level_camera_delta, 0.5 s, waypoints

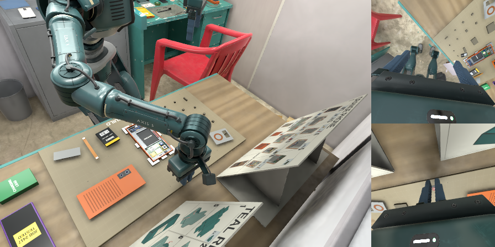R 70 571 324, 2 100 -1, -76 1 -65, 10. L 70 341 794, 0 100 0, -25 0 -97, 110. Base. Camera 614, 9 72 69, 99 -12 0

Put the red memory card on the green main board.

R426497580486501488497 L500500500500500500500 B500500500
